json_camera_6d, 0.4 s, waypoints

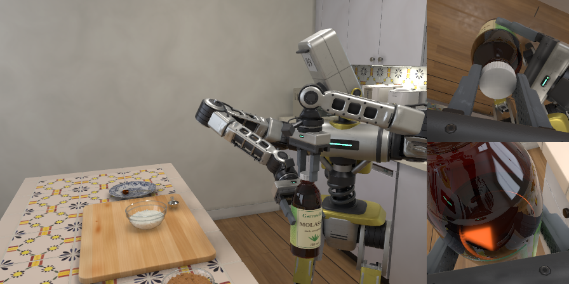R 255 206 1017, 25 68 -69, -96 8 -27, 79. L 251 86 995, 1 97 23, -41 -20 89, 38. Camera 568, -2 -97 -22
{"right": {"position": [0.255, 0.206, 1.017], "rotation": [0.128, -0.728, -0.674, -0.960, 0.078, -0.267], "gripper": 0.079}, "left": {"position": [0.251, 0.086, 0.995], "rotation": [-0.911, 0.106, -0.398, -0.412, -0.201, 0.889], "gripper": 0.038}}

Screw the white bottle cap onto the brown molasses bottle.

{"right": {"position": [0.255, 0.203, 1.018], "rotation": [0.129, -0.732, -0.669, -0.955, 0.089, -0.282], "gripper": 0.069}, "left": {"position": [0.251, 0.086, 0.996], "rotation": [-0.920, 0.090, -0.381, -0.391, -0.196, 0.899], "gripper": 0.065}}
